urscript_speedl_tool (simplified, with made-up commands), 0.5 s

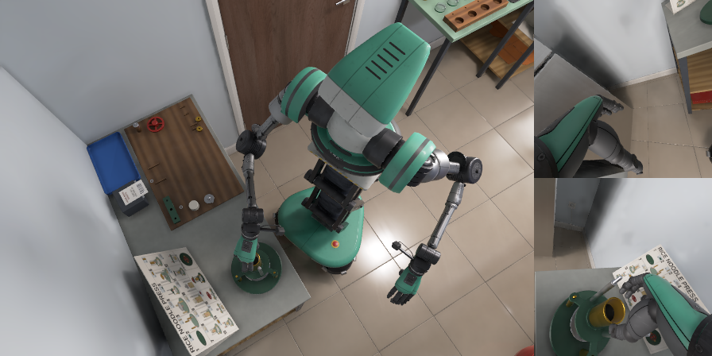R -128 1369 255, 0 100 1, -30 1 -95, 57, tips 15 11 124, 24 83 125, 6 83 125, -10 41 66, -22 39 60. L 422 1489 167, 0 100 2, 51 -2 86, 96, tips 15 12 123, 21 -101 126, 4 -106 126, -13 -107 122, -28 -104 102. Base. Camera 1609, -5 92 39, 100 5 0

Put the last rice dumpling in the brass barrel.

right: speedl(in_tool([-0.070, -0.033, -0.125, 0.00, 0.00, 0.00]), a=5)
right: rq_move(96)
right: set_thumb([0.000, 0.000, 0.000])
right: set_index([0.000, 0.000, 0.000])
right: set_middle([0.000, 0.000, 0.000])
right: set_ring([0.000, 0.000, 0.000])
right: set_little([0.000, 0.000, 0.000])
left: speedl(in_tool([0.000, 0.000, 0.000, 0.00, 0.00, 0.00]), a=5)
left: rq_move(0)
left: set_thumb([0.000, 0.000, 0.000])
left: set_index([0.000, 0.000, 0.000])
left: set_middle([0.000, 0.000, 0.000])
left: set_ring([0.000, 0.000, 0.000])
left: set_little([0.000, 0.000, 0.000])
set_base([0.000, 0.000, 0.000])
